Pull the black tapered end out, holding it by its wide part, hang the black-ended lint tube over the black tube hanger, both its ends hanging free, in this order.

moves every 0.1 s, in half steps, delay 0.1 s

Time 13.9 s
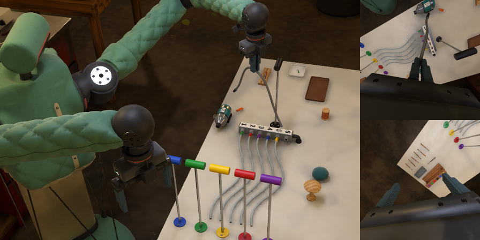C540 R464725439500600500582500557110e338690450 L553764621500600500580500560007e486735725

L563500565500466498500
L561498565500464498500
L551496557500464498500
L545496550500464498500
L536496542500464498500
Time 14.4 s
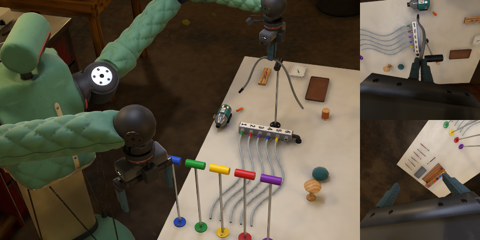C540 R464725439500600500582500557110e338690450 L569765638500600500555500583007e481731728

L528496532500468500500
L520496524500474500500
L514496518502478500500
hold
L498496502500496498500
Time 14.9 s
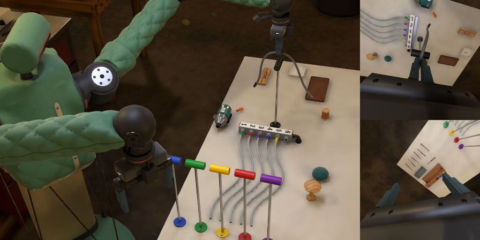C540 R464725439500600500582500557110e338690450 L575765643500600500536500593007e481729727

hold
hold
hold
hold
hold
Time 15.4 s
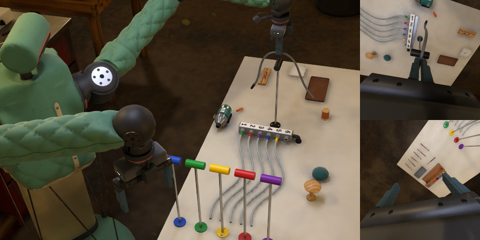C540 R464725439500600500582500557110e338690450 L575765643501600500535500594007e481729727

hold
hold
hold
hold
hold
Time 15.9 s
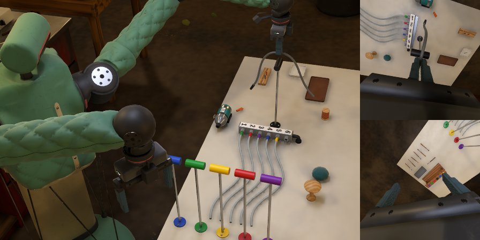C540 R464725439500600500582500557110e338690450 L575765643501600500535500594007e481729727

hold
hold
L496508502
L496522502
L498530502500500502500
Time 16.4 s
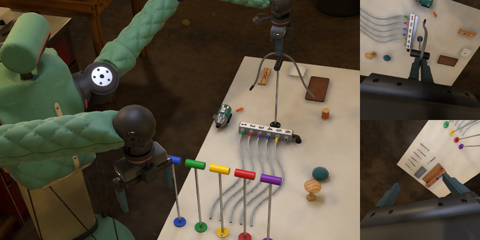C540 R464725439500600500582500557110e338690450 L575768643501600500535500594007e480729728

L498534502
L498524500
L498512500
hold
hold
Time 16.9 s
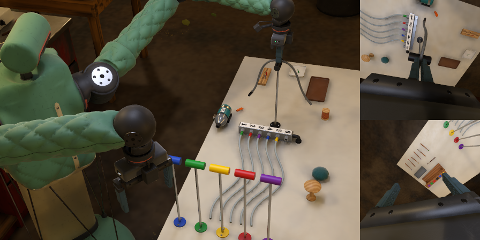C540 R464725439500600500582500557110e338690450 L575774643499600500535500594007e480730728

hold
hold
hold
hold
L496496502
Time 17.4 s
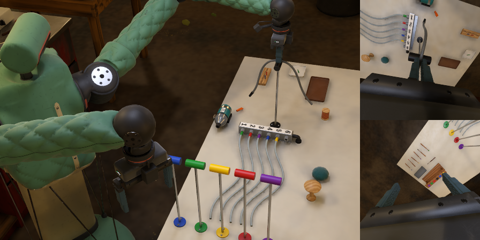C540 R464725439500600500582500557110e339690450 L575774643500600500535500594007e480730728

L494496502
hold
hold
hold
hold
